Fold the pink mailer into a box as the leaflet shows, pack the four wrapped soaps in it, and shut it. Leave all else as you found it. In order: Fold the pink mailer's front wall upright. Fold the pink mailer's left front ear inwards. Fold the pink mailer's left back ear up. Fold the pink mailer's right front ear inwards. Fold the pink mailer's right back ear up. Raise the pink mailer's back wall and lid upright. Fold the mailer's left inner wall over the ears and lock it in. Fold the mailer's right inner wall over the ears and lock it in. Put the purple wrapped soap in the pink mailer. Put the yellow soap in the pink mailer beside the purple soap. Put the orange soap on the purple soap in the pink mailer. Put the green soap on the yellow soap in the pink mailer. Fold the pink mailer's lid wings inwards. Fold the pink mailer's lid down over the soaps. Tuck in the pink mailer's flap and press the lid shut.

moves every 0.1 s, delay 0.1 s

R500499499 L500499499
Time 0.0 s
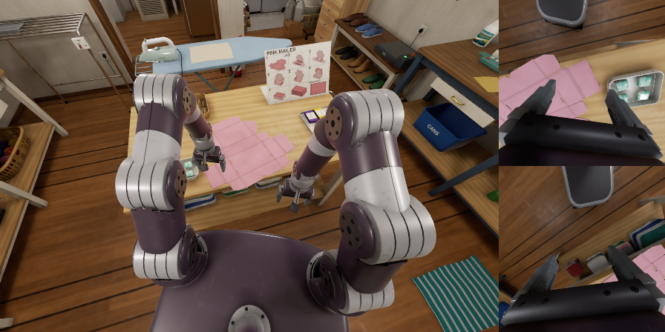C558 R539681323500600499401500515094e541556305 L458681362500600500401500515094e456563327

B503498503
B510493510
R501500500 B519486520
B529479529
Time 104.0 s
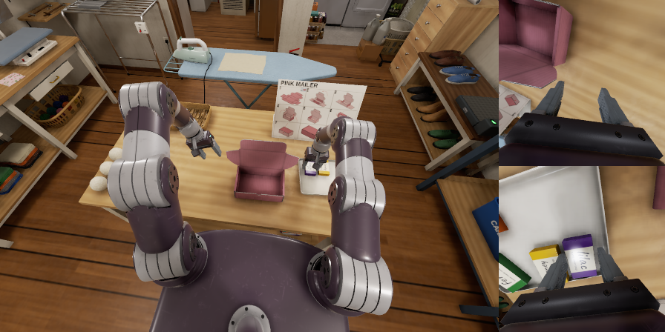C558 R573707376500600500401500515057e563597331 L458676375530596502405529504065e445569329

R500499499
hold
hold
R500499498
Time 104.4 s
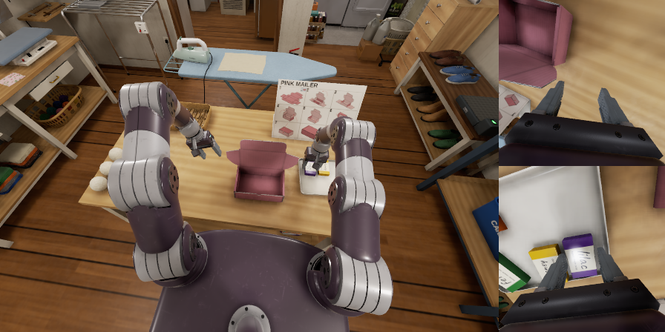C558 R573707376500600500401500515057e563596330 L458676375530596501405529504065e445569329

hold
hold
hold
hold
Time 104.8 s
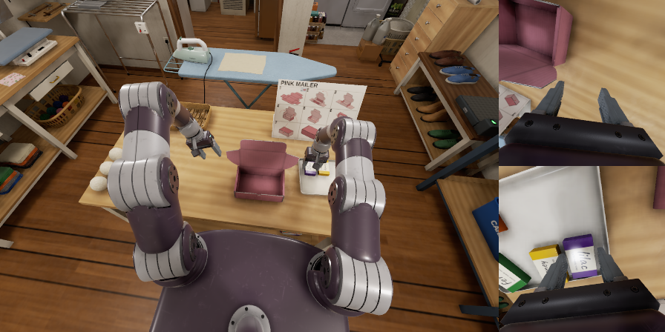C558 R573707376500600500401500515057e563597330 L458676375530596501405529504065e445569329

R499500499
R499501499
R500502499
R500503499
R500504499
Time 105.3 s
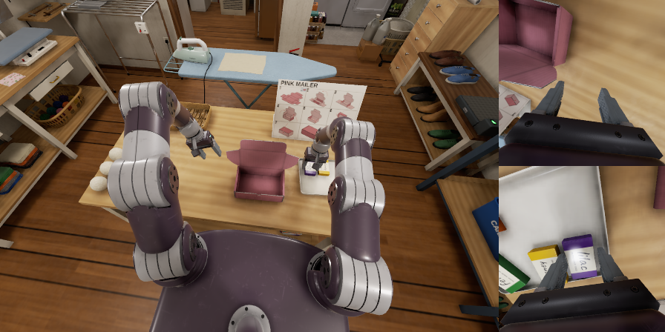C558 R573708376500600500401500515057e563597331 L458676375530596502405530504065e445569329

R500504499
R500503499
R500502499
R500502499
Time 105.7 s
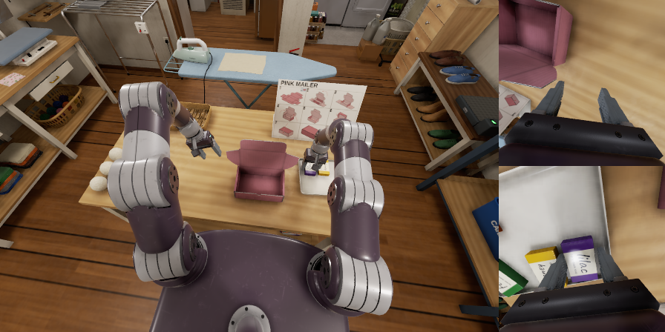C558 R573709376500600500401500515057e563599331 L458676375530596501405529504065e445569329

hold
hold
hold
R500499499500500500490
hold
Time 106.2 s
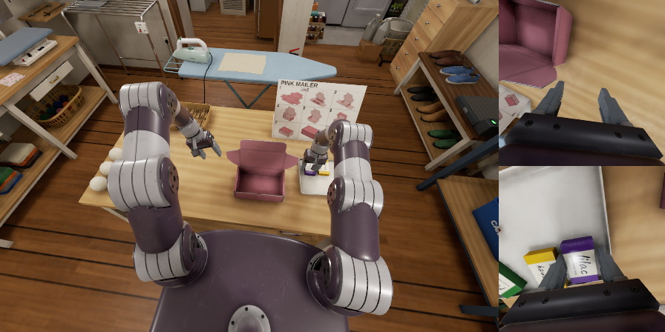C558 R573710376500600500401500515057e563600331 L458676375530596501405529504065e445569329

hold
hold
R500493498500500500494
R500477498
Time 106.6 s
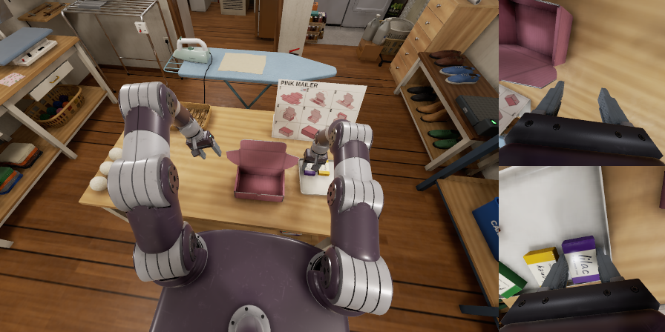C558 R573710376500600500401500515051e563600331 L458676375530596501405529504065e445569329

R500464493
R498462478
R497467461
R496474446
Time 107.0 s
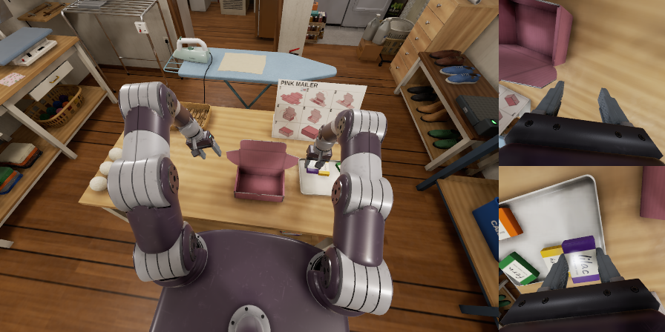C558 R572697370500600501401500515051e563587328 L458676375530596501405530504065e445569329

R491481440499499500500
R480485445
R465488461499499500500
R448493486499498500500
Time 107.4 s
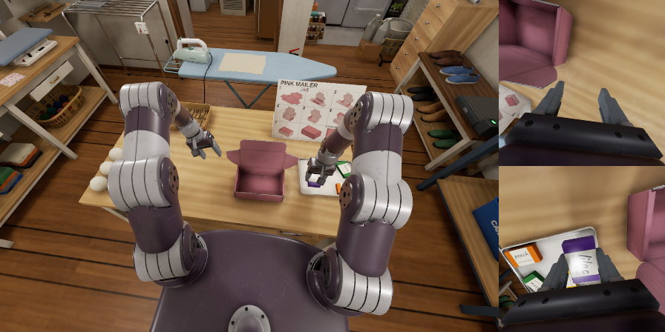C558 R566689349501600501401500514051e560569320 L458676376530596501405529504065e445569329

R437497504
R432498510499499501500
R432499509
R432499506
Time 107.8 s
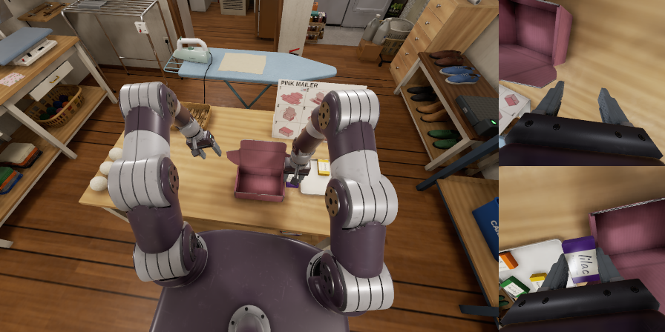C558 R540688350501600500401501512051e544567319 L458676375530596501405529504065e446569329

R431500505
R431500505
R438500505
R452499504
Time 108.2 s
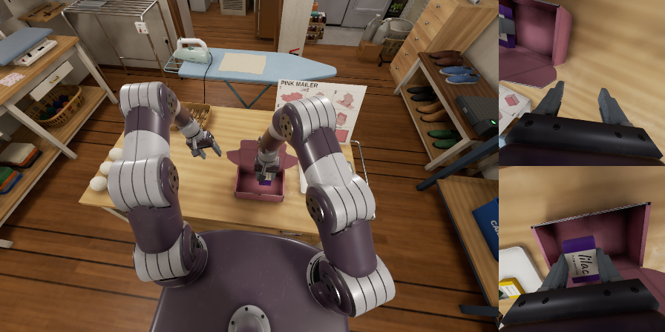C558 R512688353501600500401501512051e525570319 L458676376530596502405529504065e446569329

R468499502
R483500500
R493499499
hold
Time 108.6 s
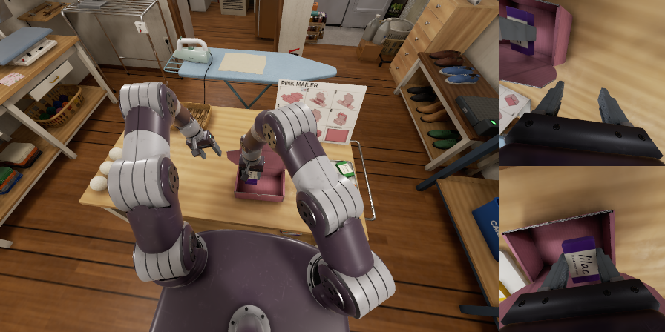C558 R500688354501600500401501512051e517574317 L458676375530596501405530504065e446569329

hold
hold
R501518500
R501537500
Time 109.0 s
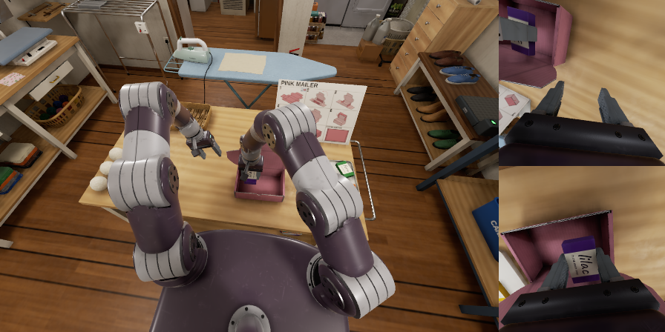C558 R499689355500600500401500512051e517574317 L458676376530595501405530504065e446569329

R502544500501501501500
R502540499
R502528499
R501516499
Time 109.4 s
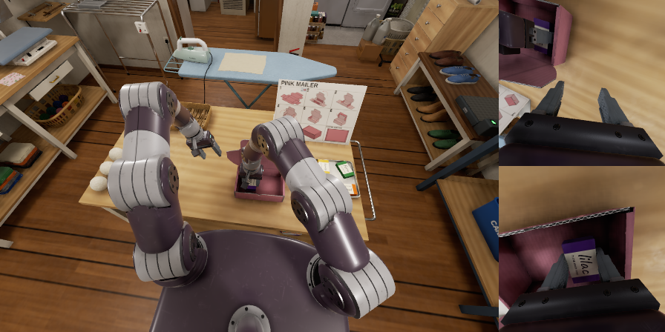C558 R500705355500600500401500513051e515587322 L458676375530596501405530504065e446569329

R501506499
R501502498500500500513
hold
R501497499
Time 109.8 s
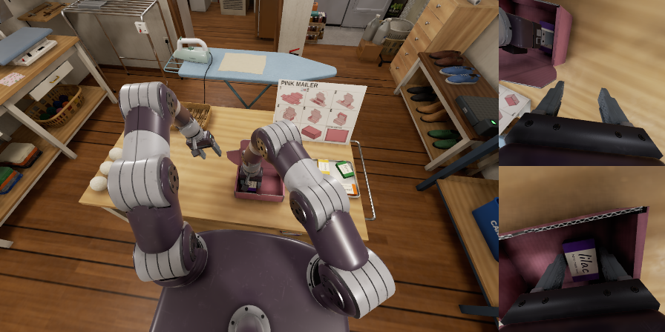C558 R500710355500600500401500513064e514591323 L458676375530595502405530504065e446569329

R501482499
R501466498
R504454497
R511453497500500500503
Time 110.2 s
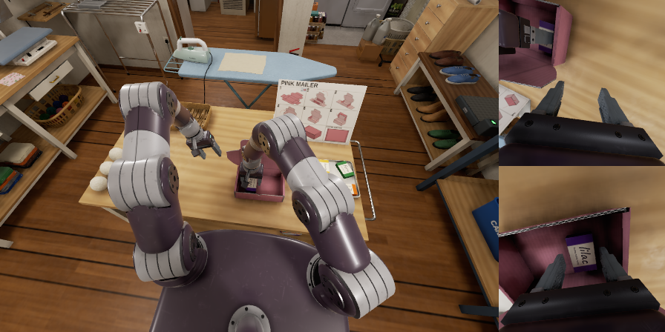C558 R500700354500600501401500513064e515585321 L458676375530595501405530504065e446569329

R531466495
R552484492499500499503
R564495490
R566499489
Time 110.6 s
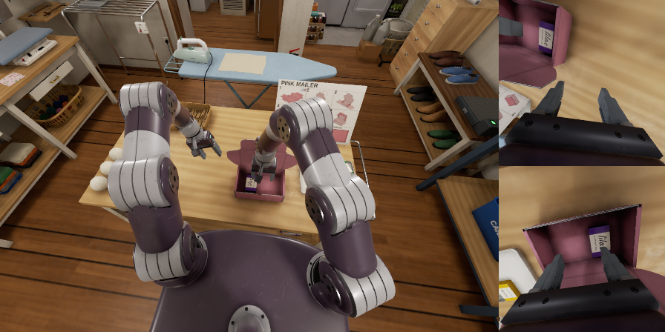C558 R512689353500600501401500513069e524571318 L458676376530595501405530504065e446569329

R566500489
R566500489
R565500489500501499500
R566500489500501499503
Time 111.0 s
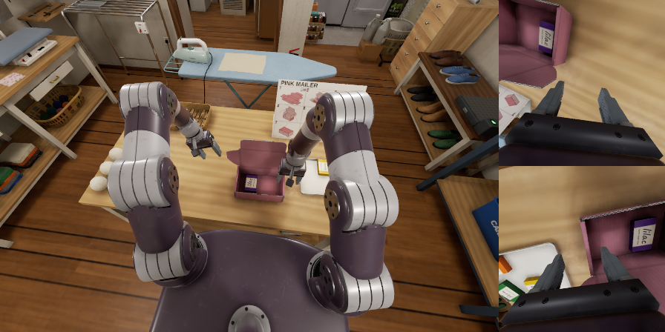C558 R542689348499600500401499513069e541567319 L458676376530595501405530504065e445569329

R566500491
R564500497
R556501516
R546502537
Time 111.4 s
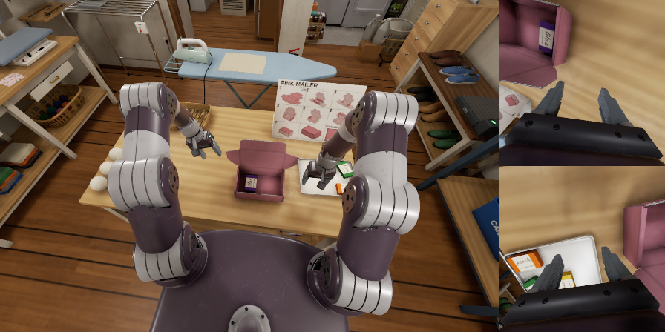C558 R569689346499600500401499513072e560567317 L458676376530596502405530504065e445569329

R540503549
R536504551
R528503541
R520501529
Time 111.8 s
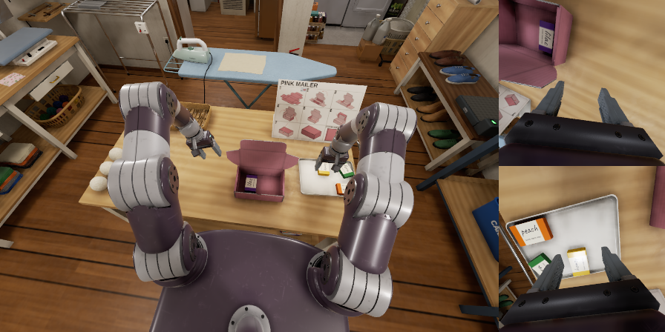C558 R585691366499600500401499513072e570578322 L458676375530596502405529504065e445569329

R512500516
R506500508
hold
hold
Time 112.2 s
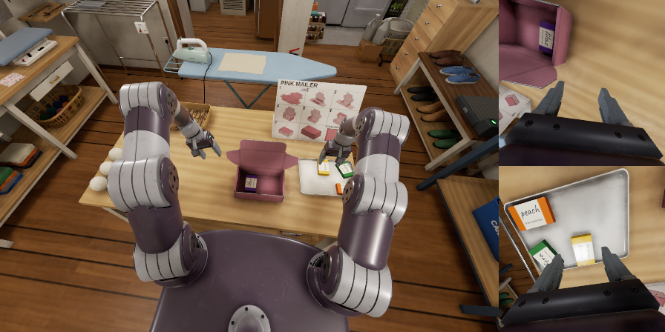C558 R589691372500600500401500513072e572585324 L458676375530596502405529504065e445569329

R500499500
hold
R500501500
R500510505
R501520511
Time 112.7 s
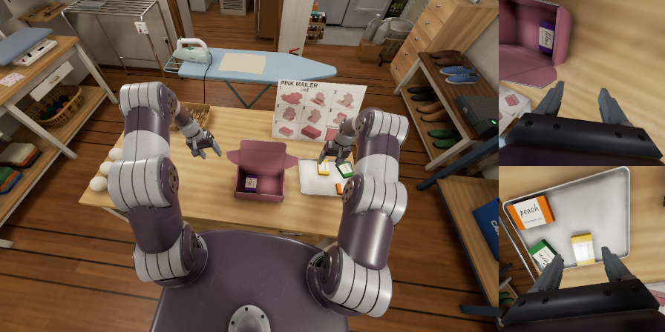C558 R590692373500600500401500513072e572585325 L458676375530596502405529504065e445569329

R501527513
R501529512
R501527507
R500523501
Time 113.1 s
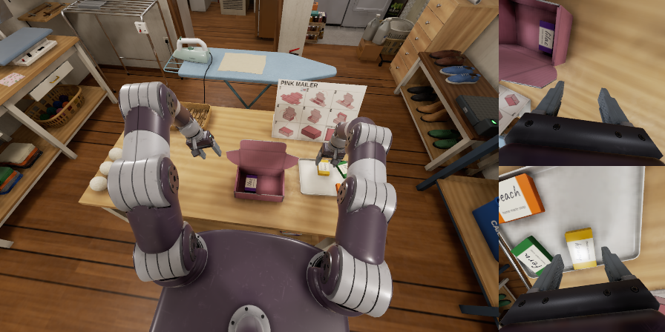C558 R590704378500600500401500513072e572598328 L458676375530596502405529504065e445569329

R500517499
R500511499500500500476
R500505499
hold
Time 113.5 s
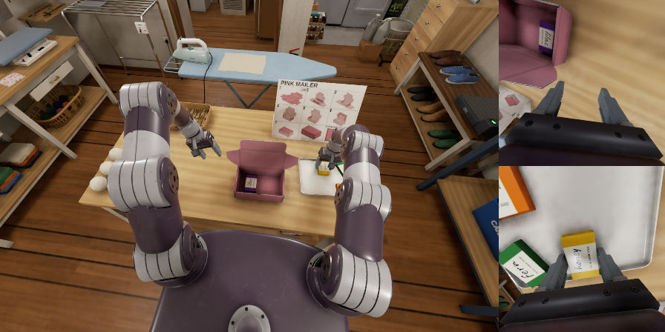C558 R590710379500600500401500513051e573607329 L458676375530596502405529504065e445569329

hold
R499498498
R499486498501500500494
R499471498
R494463489
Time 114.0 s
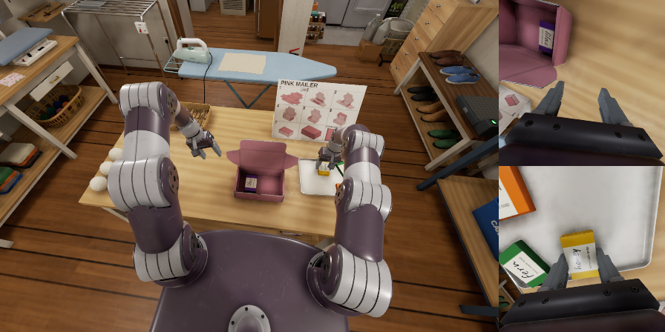C558 R590709378500600500401500513051e572604328 L458676375530596501405529504065e445569329

R487465476
R479473462
R474481452
R471485447
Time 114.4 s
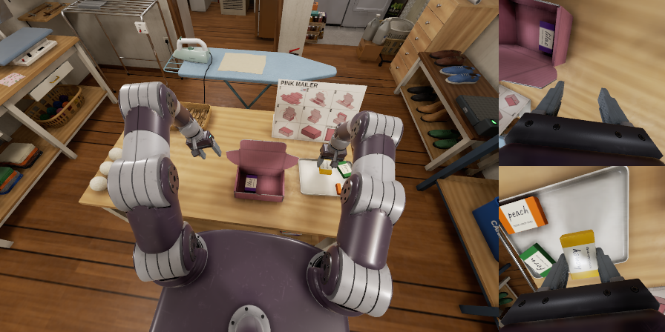C558 R586696372500600502401500513051e570585325 L458676375530596501405529504065e445569329

R470486448
R464487455
R457489466
R449493485
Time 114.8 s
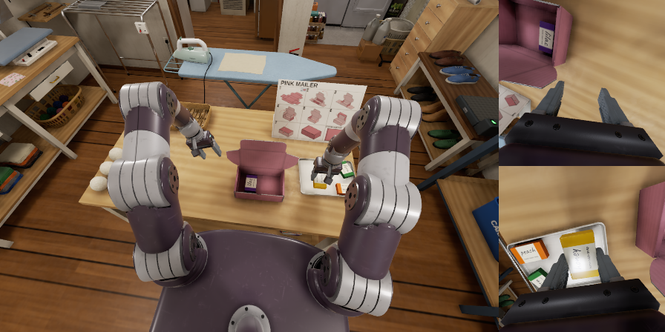C558 R574690351500600501401500513051e563569318 L458676375530596501405529504065e445569329

R443497502
R440499511
R439500512
R439499510
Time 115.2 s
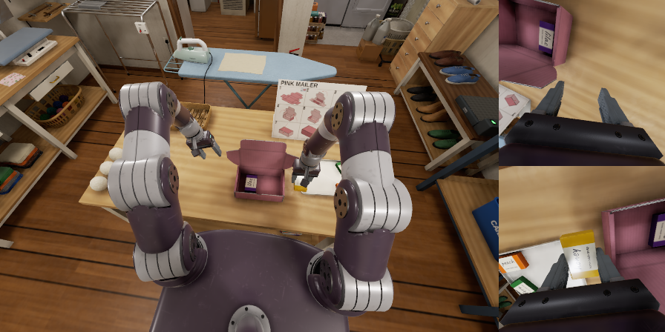C558 R549688348501600500401501513051e548567318 L458676376530596501405529504065e445569329

R441499509
R450499507
R462499505
R479499503
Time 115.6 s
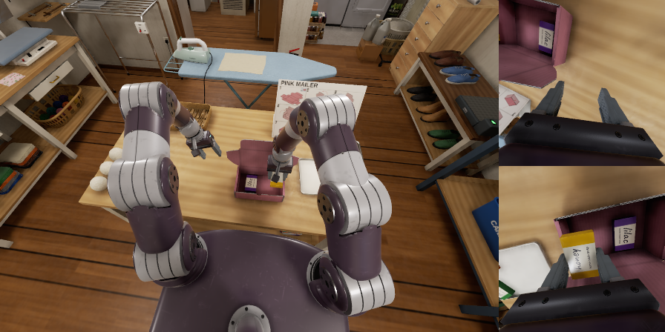C558 R525688353501600500401501513051e532569318 L458676376530596502405530504065e446569329

hold
hold
hold
hold
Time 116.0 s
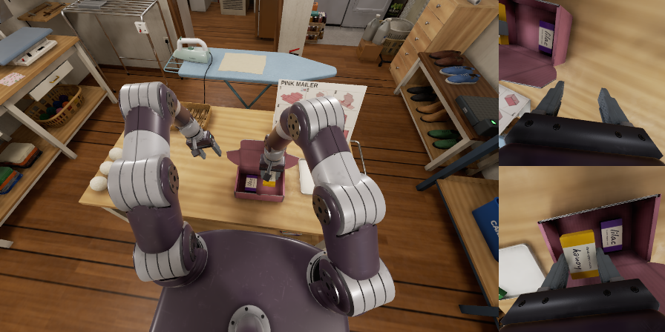C558 R520688354500600500401500513051e529570318 L458676375530596501405530504065e446569329

hold
R500512499
R501524499
R501532499
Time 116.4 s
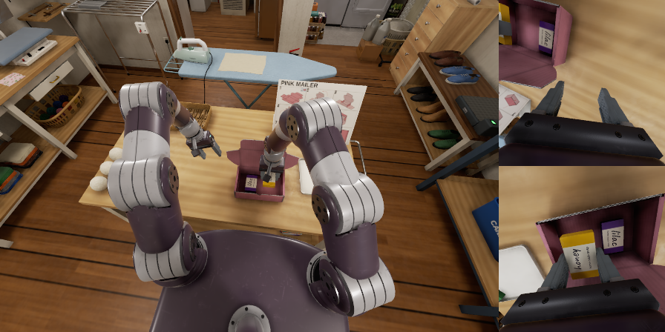C558 R520690354500600500401500513051e529572319 L458676376530595502405530504065e446569329

R501533499
R501530499500499500500
R501526499
R501519498
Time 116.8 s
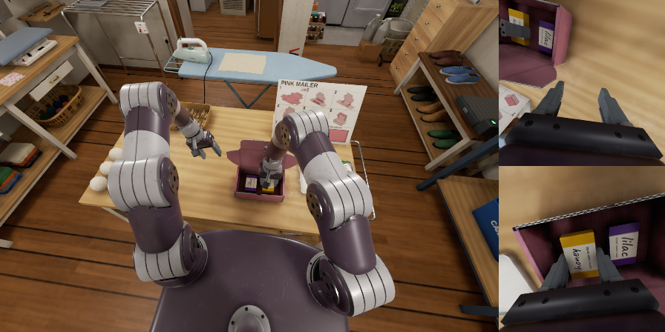C558 R520705354500600499401500513051e528583324 L458676375530596502405530504065e445569329

R501511499
R500505499
R500502498500500500513
hold
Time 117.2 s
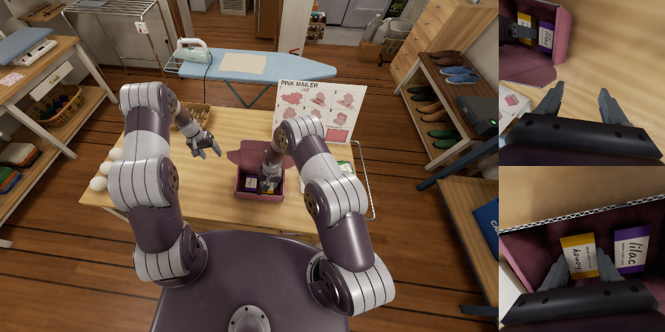C558 R520710354500600500401500513051e527588325 L458676375530596502405530504065e445569329

R501499499
hold
R501496499
R501483499
R501467499
